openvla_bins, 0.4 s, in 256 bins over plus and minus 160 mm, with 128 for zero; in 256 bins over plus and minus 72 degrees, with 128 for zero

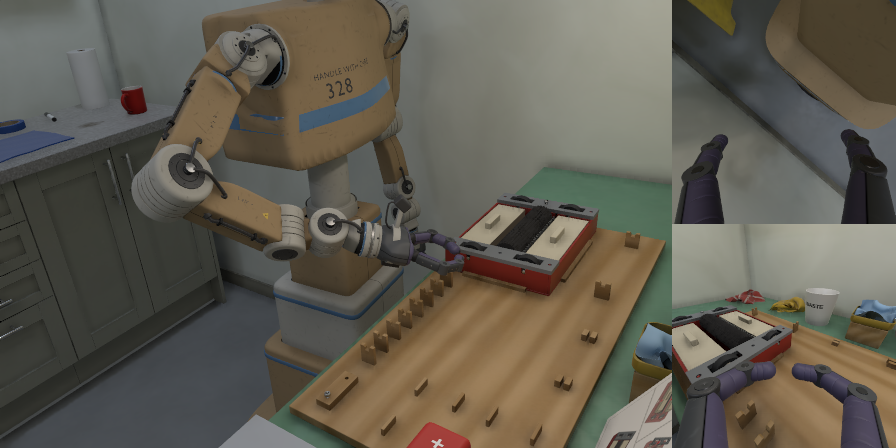R 215 54 968, 98 16 10, 2 45 -89, 15, tips 0 -16 130, 0 16 130. L 245 173 1778, 16 91 38, -98 19 -4, 126, tips 0 75 146, 0 -74 147. Base. Camera 1409, -9 -90 -43

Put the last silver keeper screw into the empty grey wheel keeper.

74 163 78 130 147 138 31 128 128 128 128 128 128 128 128 128 128 128 128 255 128 128 128 128 128 128 128 128 128
